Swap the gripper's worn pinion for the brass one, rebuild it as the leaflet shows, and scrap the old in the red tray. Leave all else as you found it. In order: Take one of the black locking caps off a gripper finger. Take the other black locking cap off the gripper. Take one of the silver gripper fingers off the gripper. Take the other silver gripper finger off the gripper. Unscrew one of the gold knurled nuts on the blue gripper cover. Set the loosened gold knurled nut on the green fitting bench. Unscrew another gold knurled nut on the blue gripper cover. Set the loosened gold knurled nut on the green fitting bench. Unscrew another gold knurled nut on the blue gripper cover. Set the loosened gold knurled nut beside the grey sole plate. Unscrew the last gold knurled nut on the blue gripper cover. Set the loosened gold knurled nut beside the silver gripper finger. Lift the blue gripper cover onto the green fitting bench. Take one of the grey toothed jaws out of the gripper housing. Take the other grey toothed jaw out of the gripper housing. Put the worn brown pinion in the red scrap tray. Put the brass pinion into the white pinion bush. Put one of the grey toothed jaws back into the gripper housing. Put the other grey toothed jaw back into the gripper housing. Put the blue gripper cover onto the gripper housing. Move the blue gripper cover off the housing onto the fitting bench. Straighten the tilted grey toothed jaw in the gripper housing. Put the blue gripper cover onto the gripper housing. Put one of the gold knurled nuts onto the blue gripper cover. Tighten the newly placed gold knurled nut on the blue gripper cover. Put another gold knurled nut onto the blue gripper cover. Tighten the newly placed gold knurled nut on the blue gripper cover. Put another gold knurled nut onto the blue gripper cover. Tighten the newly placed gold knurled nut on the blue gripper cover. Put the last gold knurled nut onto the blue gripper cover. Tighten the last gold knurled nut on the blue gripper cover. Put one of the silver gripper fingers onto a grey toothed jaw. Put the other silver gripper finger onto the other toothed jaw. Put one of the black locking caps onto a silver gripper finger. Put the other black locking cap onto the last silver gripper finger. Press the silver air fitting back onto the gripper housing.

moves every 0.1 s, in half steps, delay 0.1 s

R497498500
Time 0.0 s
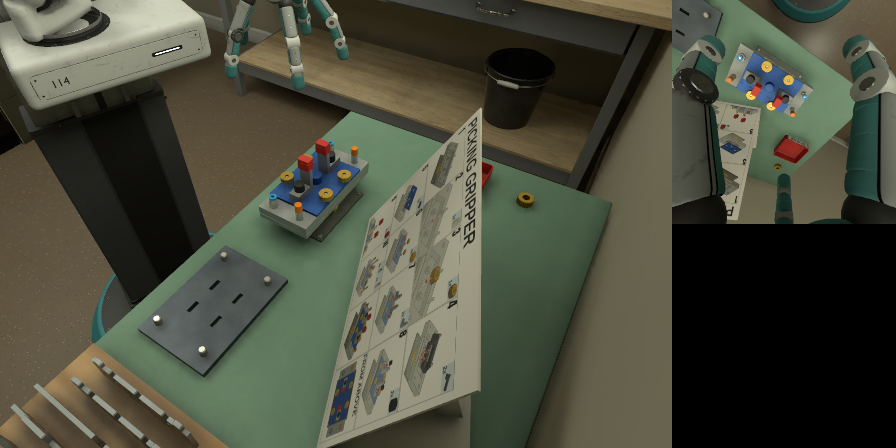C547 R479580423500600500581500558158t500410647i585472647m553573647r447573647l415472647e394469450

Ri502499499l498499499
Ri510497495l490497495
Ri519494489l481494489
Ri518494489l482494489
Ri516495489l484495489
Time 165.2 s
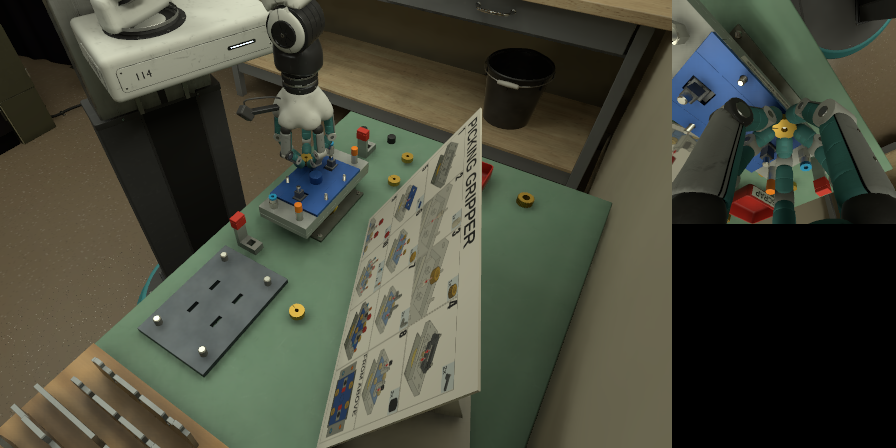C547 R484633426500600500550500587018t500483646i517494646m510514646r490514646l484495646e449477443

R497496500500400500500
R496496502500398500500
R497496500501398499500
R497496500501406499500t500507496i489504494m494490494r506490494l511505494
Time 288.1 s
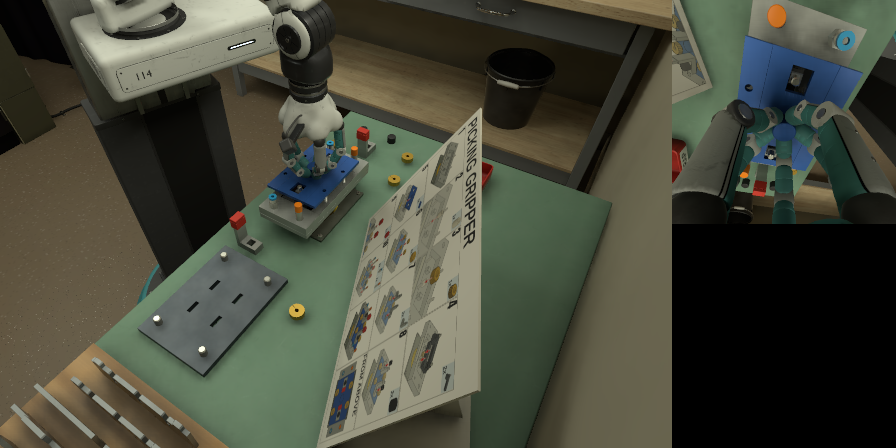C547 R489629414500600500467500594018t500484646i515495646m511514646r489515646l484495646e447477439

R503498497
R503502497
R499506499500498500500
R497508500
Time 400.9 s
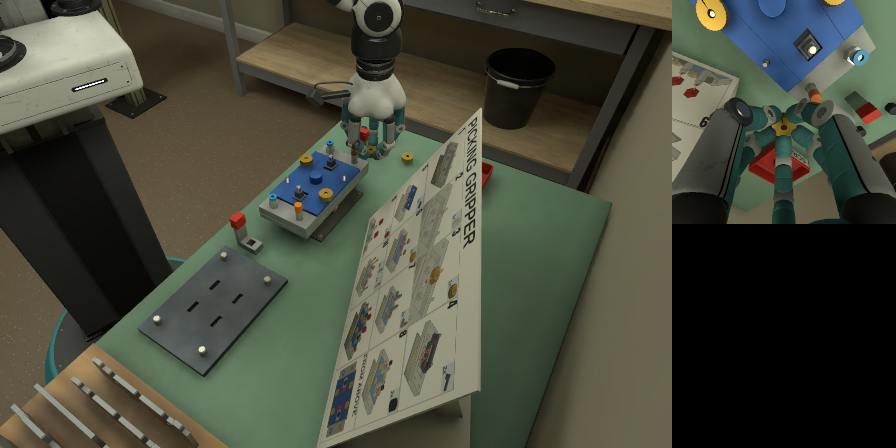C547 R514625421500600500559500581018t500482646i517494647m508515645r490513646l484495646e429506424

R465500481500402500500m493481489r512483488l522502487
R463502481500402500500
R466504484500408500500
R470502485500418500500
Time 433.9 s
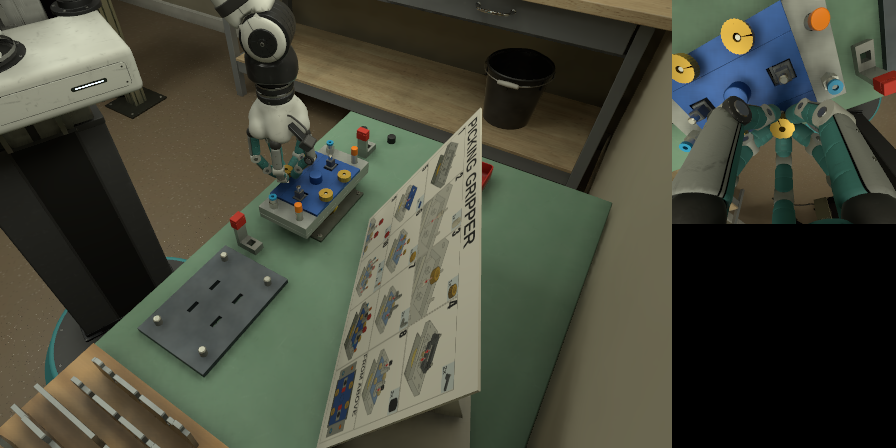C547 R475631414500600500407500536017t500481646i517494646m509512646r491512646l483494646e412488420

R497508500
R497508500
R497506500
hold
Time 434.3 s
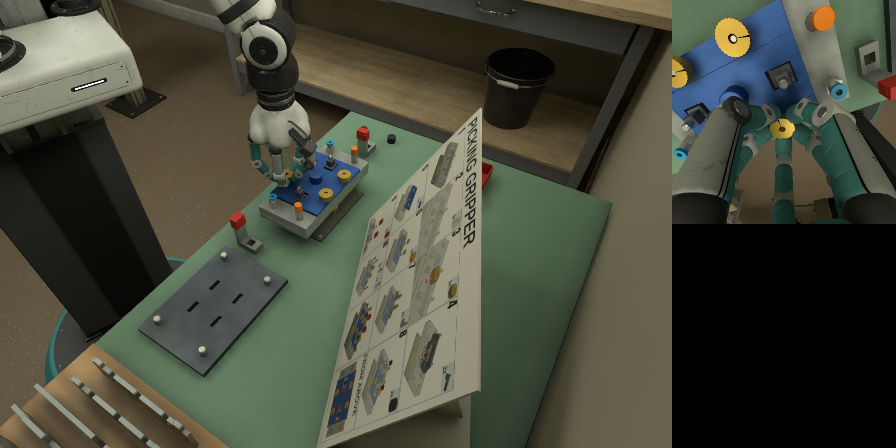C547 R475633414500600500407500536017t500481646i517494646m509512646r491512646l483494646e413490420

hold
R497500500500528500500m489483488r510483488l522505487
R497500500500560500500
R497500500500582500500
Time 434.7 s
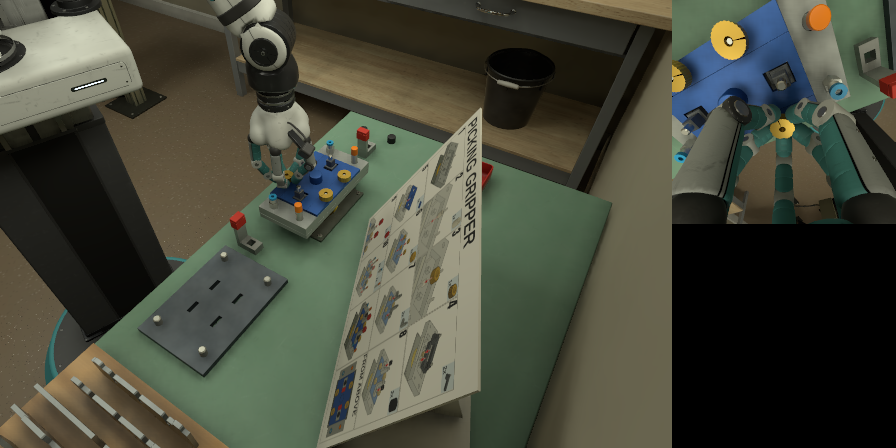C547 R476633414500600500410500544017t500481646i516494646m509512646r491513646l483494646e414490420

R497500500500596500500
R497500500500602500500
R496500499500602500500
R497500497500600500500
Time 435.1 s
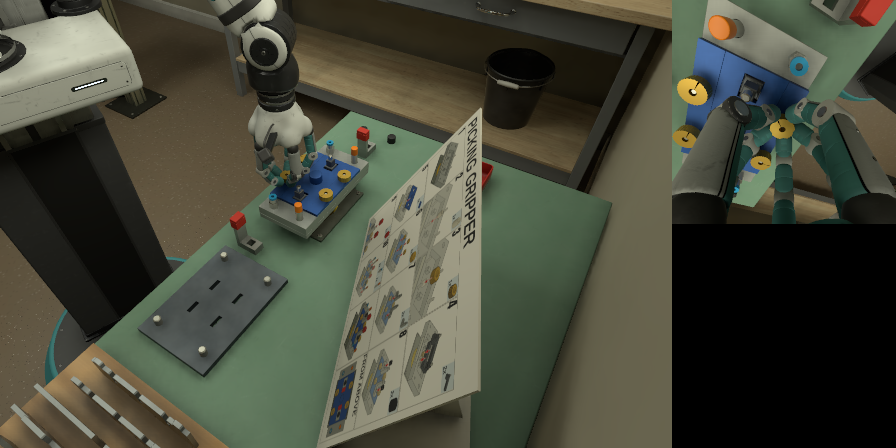C547 R476633414500600500451500587017t500481646i516494646m510512646r491513646l483493646e414490420

R496500499500602500500
R496498499500602500500t500517490i478505486m489484488r509482488
R494498497500600500500
R494498497500602500500
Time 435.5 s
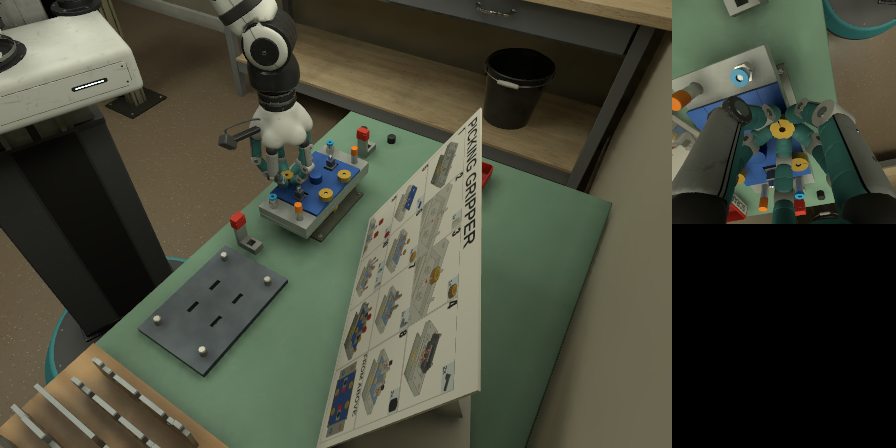C547 R476633414500600500536500593017t500481646i516494646m509512646r491513646l483493646e414490420

R494498497500602500500
R494498497500602500500
R493498499500602500500m489483488l522507487
R493498499500600500500
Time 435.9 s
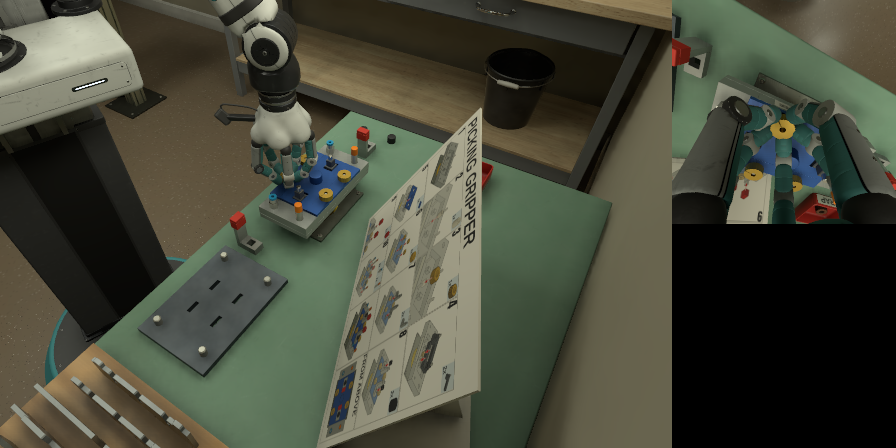C547 R476634414500600499591500541017t500481646i516495646m509513646r490513646l483493646e414490420

R493498499500600500500
R493498499500602500500
R494498500501602501500
R494498500501600501500
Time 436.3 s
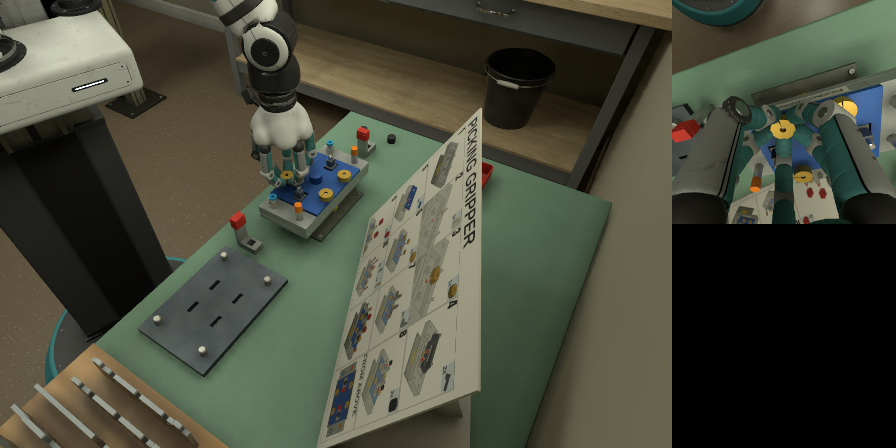C547 R476634413500600499594499465018t500482646i517495646m509513646r490513646l483494646e414490420

R493498502500600500500
R493498502500602500500
R494498500500602500500
R496498502500602500500
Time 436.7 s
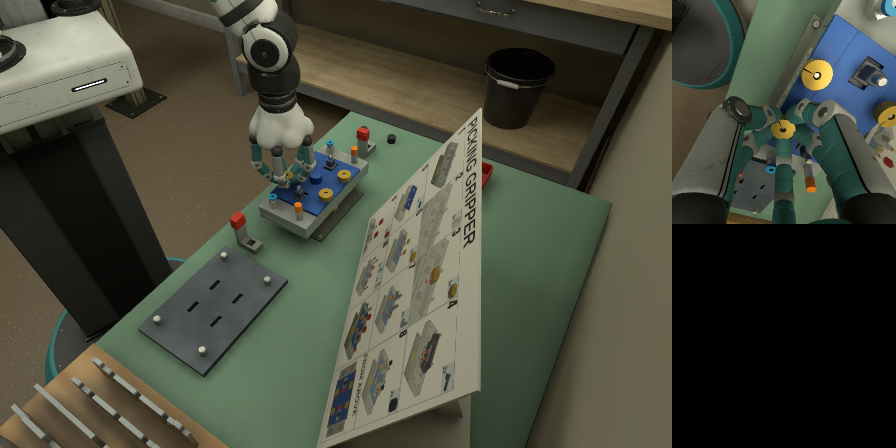C547 R476634413500600500542500409018t500482646i517495646m510513646r490513646l483494646e414490419

R496498502500602500500
R496498502500598500500t500512493i483503490m491487491r507486491l517505490
R497496503500588500500t500504498i494501497m497495497r502495497l506502497
R497496503500572500500t500499500i501500500m500501500r500501500l499500500
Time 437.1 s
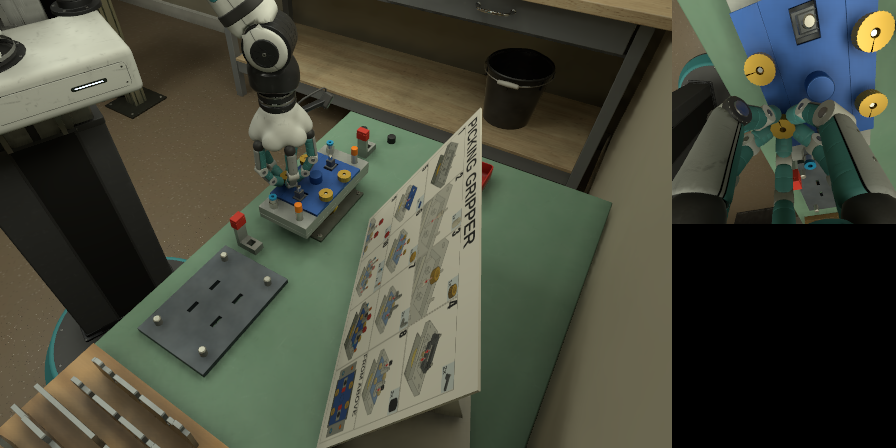C547 R476634413500600500476500403017t500481646i517495646m510513646r490513646l483494646e414490419

R499496501500540500500
R499496501500508500500t500499500m500500499r499500500
R499494501501472499500i500500499m500500499r499500499l500499499
R499492501501440499500t500497499i502499499m501502499r498501499l498498499
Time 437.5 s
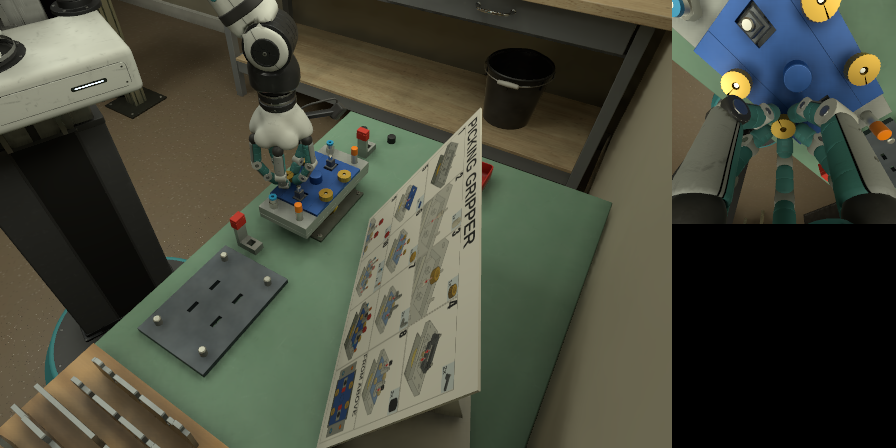C547 R476633413499600500438500422022t500480646i519494647m511515647r490515647l481494647e414490419

R497492500499418499500r498501499
R497494500499404499500t500499500i502499500m501501499l498499500
R497496500500400500500
R497496500500400500500i502499501m502502501r499502501l499500501
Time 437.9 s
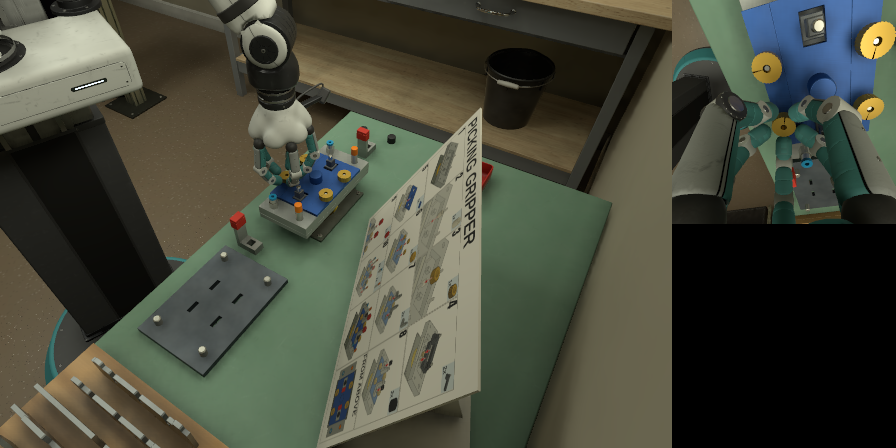C547 R476632413500600500492500400026t500477645i520494646m512516646r488516646l479492646e413489420

R497498500500400500500t500500501m502502501
R497498500500398500500t500499501l499501501
R497498500500398500500r499501500l499501500
R497498500500400500500t500499500r499501500
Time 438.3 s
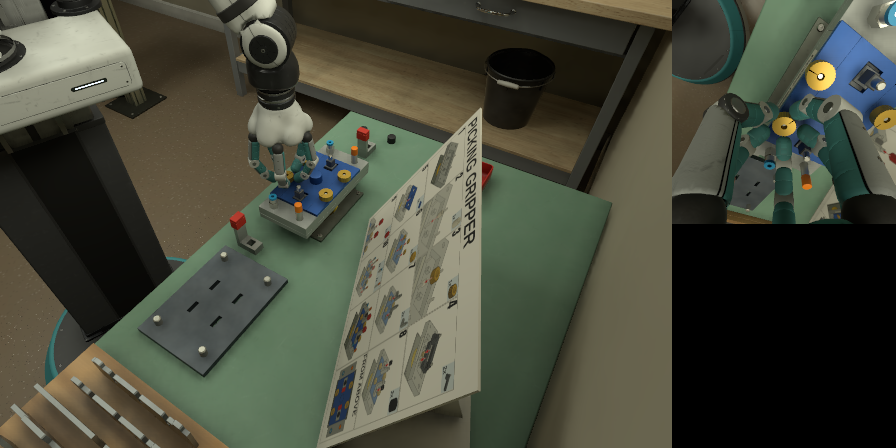C547 R476632413500600500565500424029t500478646i522493647m513518647r487518647l478492647e413489420

R497498500500400500500m500501500
R499498501500398500500
R499498501500398500500
R497498500500400500500
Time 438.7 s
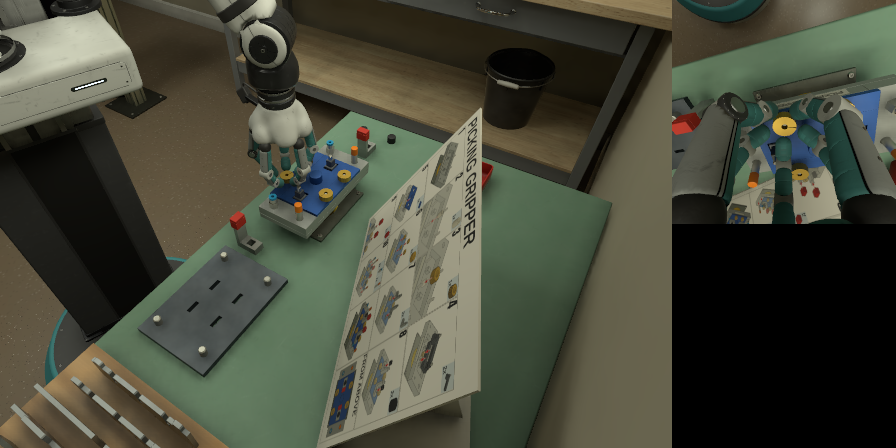C547 R476632413500600500600500491030t500477646i522493647m514519647r486518647l478493647e413489420

R497496500500400500500
R497496500500400500500
R497498500500398500500
R497498500500398500500
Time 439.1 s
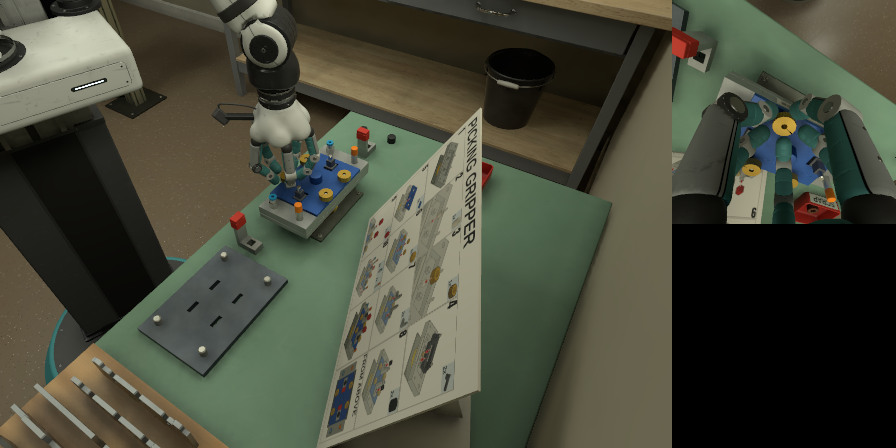C547 R476632413500600500577500563030t500477646i522493647m514519647r486519647l478493647e413489420

R499498501500400500500
R499498501500400500500
R497498500501398499500
R497500500501398499500
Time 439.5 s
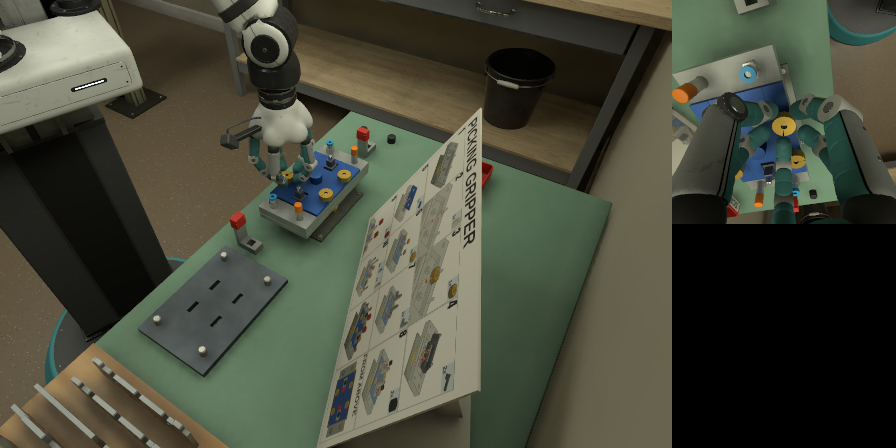C547 R476632413499600500510500599030t500477646i522493647m514519647r486519647l478493646e413489420

R497500500499400499500
R497502500499400499500
R497502500500402500500t500501500i498501500m499498500r501499500l501500500
R497502500500412500500t500505500i495502500m497496500r503496500l505501500
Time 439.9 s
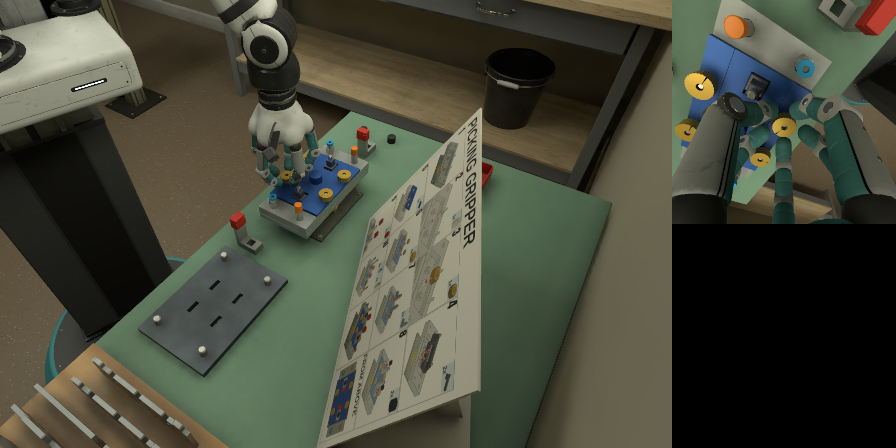C547 R476632413500600500445500584030t500477646i522493647m514519647r486519647l478493646e413489420

R497500500500428500500m497496500
R496500502500460500500t500505500i495502500m497496500r503496500
R497498500500488500500t500505500i495502500m497495500r504496500l505502500
R497498500t500502499i496501498m498496498r503497498l504502498
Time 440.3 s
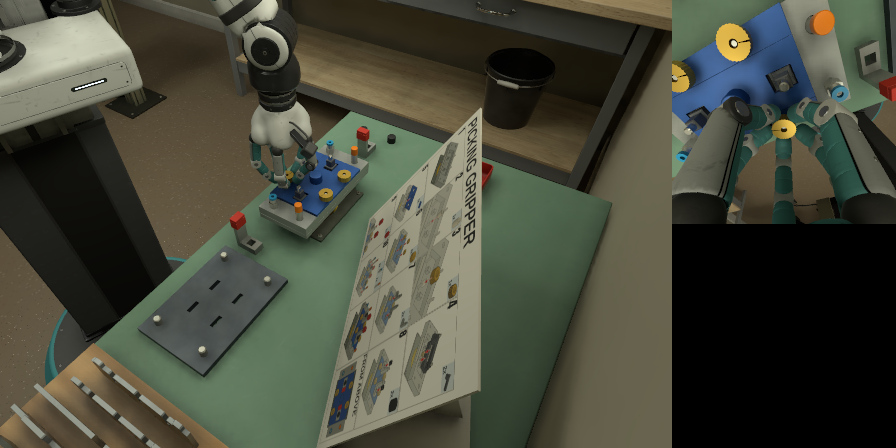C547 R476633413500600500407500536023t500481647i518494647m511516647r488516647l481494647e414490420

Rt500508495i488504493m493489493r508490493l512504493
R497500500501506499500t500514491i480506486m488483486r513483486l520507487
R497498500501530499500t500516491i478507486m486482486r514482486l521507486
R497498500500558500500
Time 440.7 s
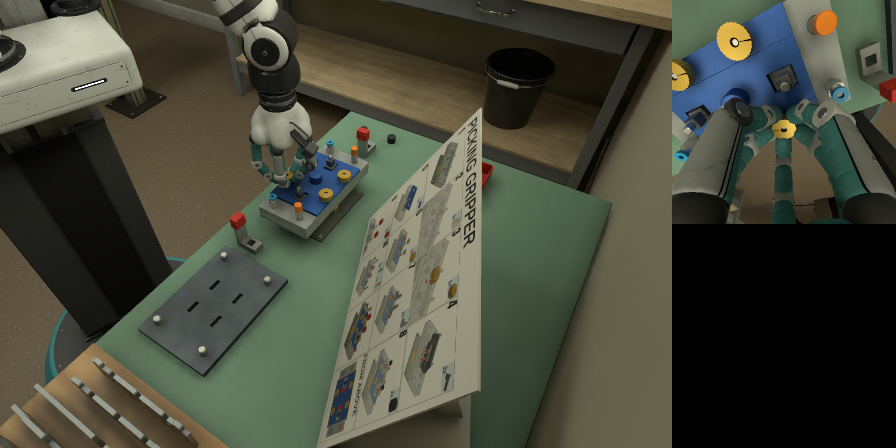C547 R476633413500600500407500537019t500482646i516495646m511514646r489514646l483494646e414490419

R497498500500580500500t500514492i480507487m486484487
R497496500500594500500l521505487
R497496500500600500500
R499498501499602501500
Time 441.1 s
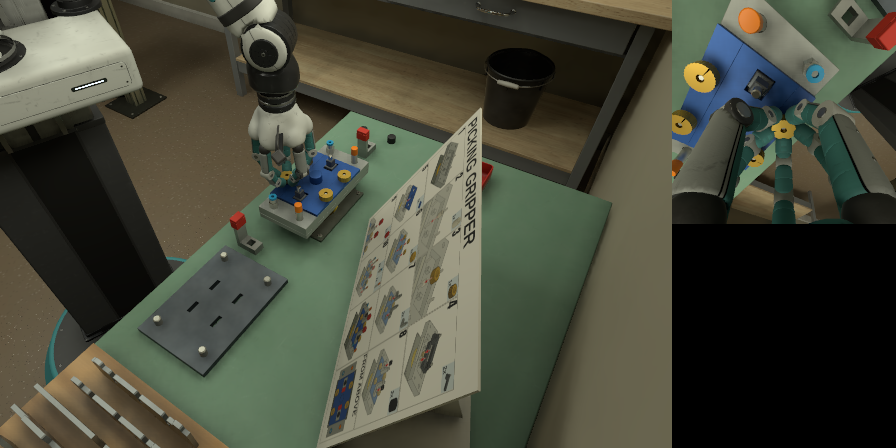C547 R476633413500600500442500582018t500483646i516495646m511513646r489514646l483495646e414490419

R497498500499602501500
R497496500499602499500
R497498500499602499500
R497498500500600500500m485485487l521504487
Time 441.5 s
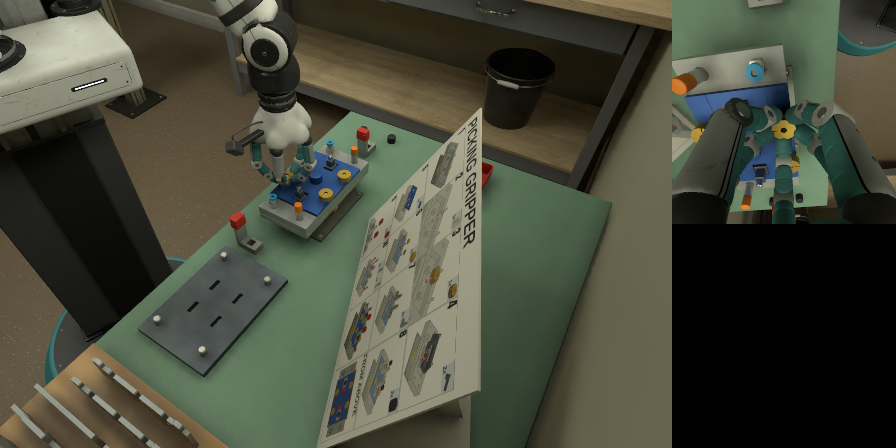C547 R476633413500600500517500599018t500483646i516495646m511513646r489514646l483495646e414490420

R497496500500600500500
R499498499500602500500
R499498499500602500500
R497496500500602500500
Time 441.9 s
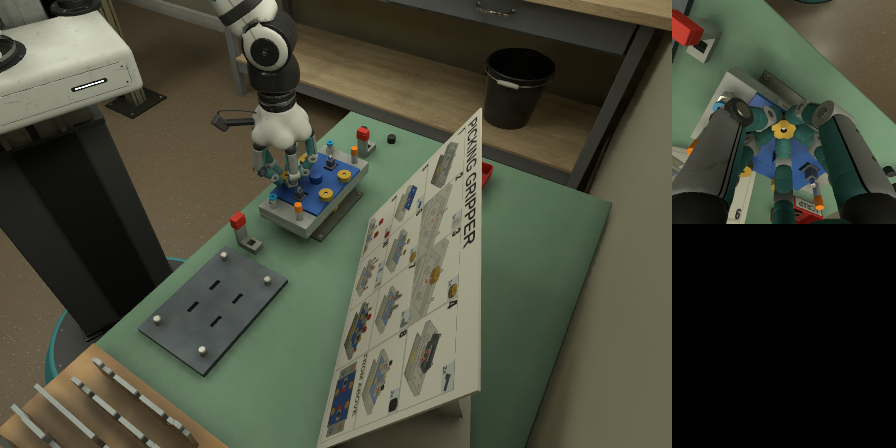C547 R476633413500600500581500558018t500483646i516495646m511514646r489514646l483494646e414490420

R497498500500600500500
R499498499500600500500
R497498500500602500500
R497498500500602500500
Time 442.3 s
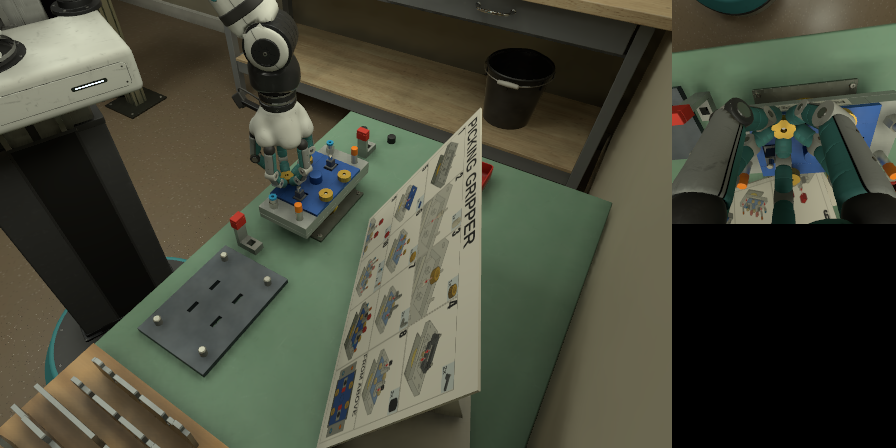C547 R476633413499600500599501484018t500483646i516495646m510514646r489514646l483494646e414490420

R496498499500602500500
R496498499499600499500
R496498499499600499500
R497498500500602500500
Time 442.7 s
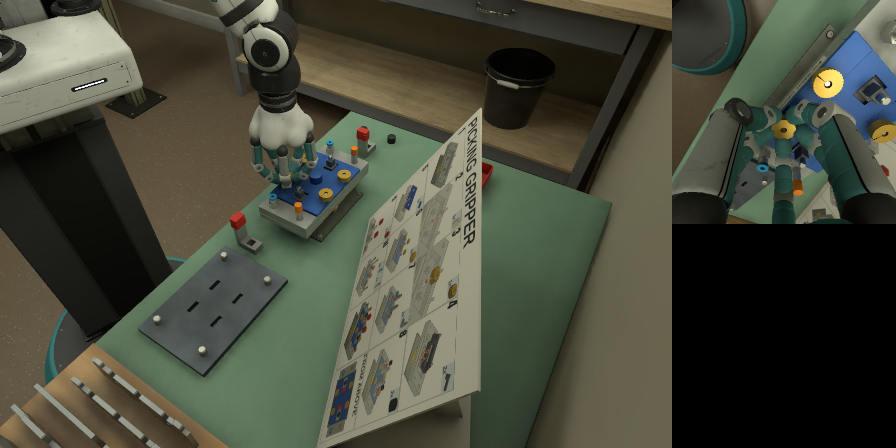C547 R476634413500600500559500419018t500483646i516495646m510514646r489514646l483494646e414490420

R497498500500602500500
R496498499500602500500m484485487
R496498499500598500500t500511494i485505491m488489491r510487491l517503491
R497498500500588500500t500504498i495502497m496496497r504495497l506501497
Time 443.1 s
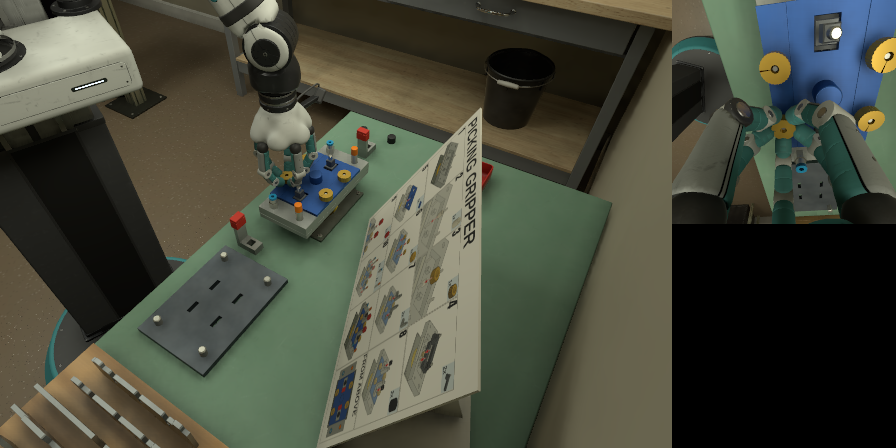C547 R476634413500600500495500400018t500483646i516495646m510514646r489514646l483494646e414490419

R497498500500572500500t500499500i501500500m501500500r500501500l500501500
R497496500500540500500l499500500
R497496500499508499500m500501500r500501500
R497494500499472499500t500500499i500500499m500501499r499500499l500499499
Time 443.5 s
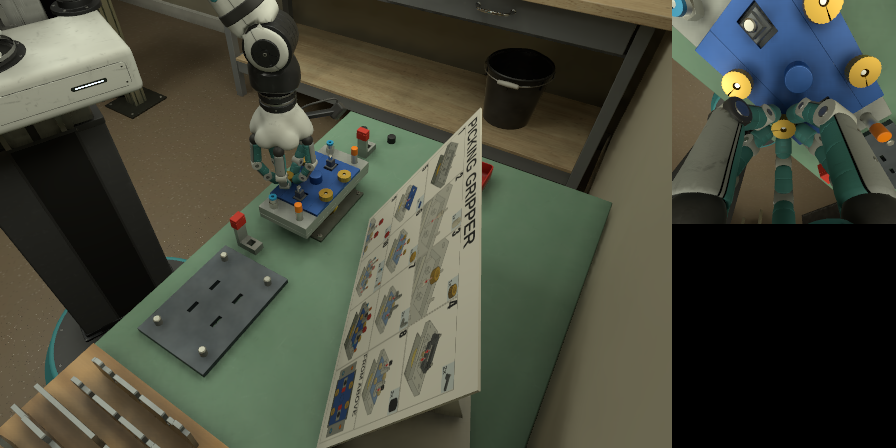C547 R476633413499600500439500421021t500481646i517494646m511515646r488515647l482494647e414490419

R496492502500440500500t500498499i502500499m501503499r498502499l498499499
R497492500500418500500t500497499i503499499r498502499l497499499
R497494500501404499500l498499500
R497496500500400500500t500499500i502499500
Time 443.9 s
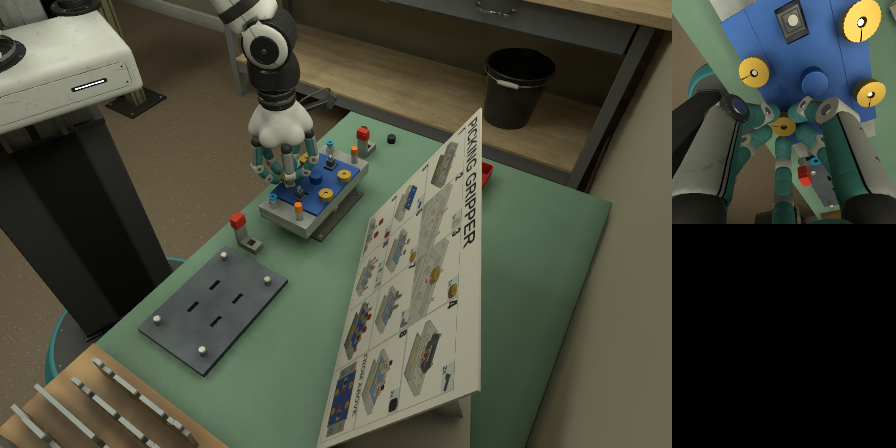C547 R476632413500600500473500404026t500479646i520494646m512517646r487516646l480493646e413489420

R497498500500400500500t500500501m501501501r500501501l499500501
R499498501500400500500t500500501i501500501r500501501
R497498500500398500500t500499501i501500501m501501501r500501501
R497498500500398500500
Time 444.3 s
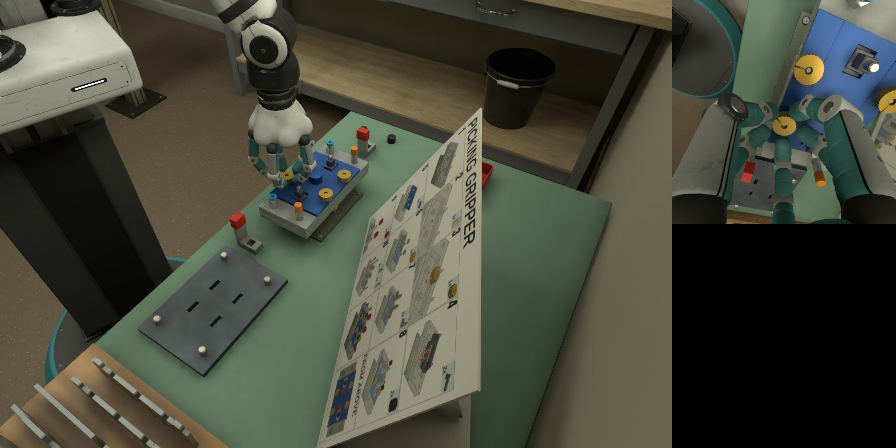C547 R476632413500600500539500408029t500478646i521493646m513518646r486518646l478492646e413489420

R497498500500400500500
R499498501500400500500
R499498501500398500500
R497498500500398500500r500501500
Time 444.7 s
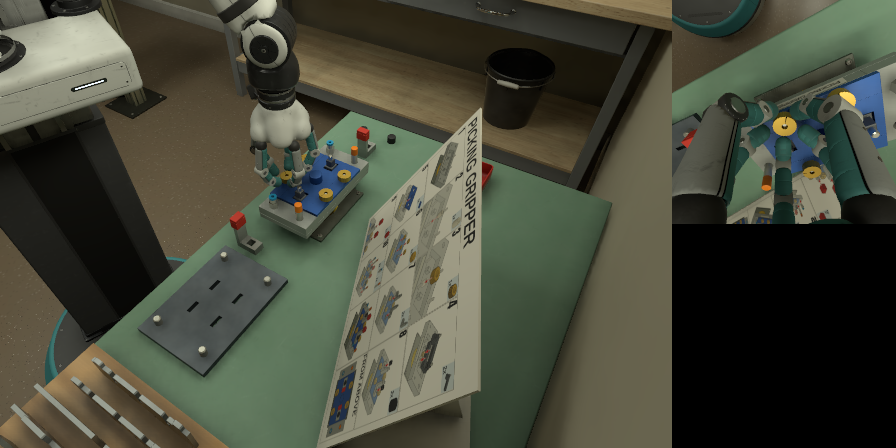C547 R476632413500600500596500471030t500477647i522493647m514519647r486518647l478493647e413489420

R497498500500400500500
R497498500500400500500
R497498500500400500500
R497498500500398500500
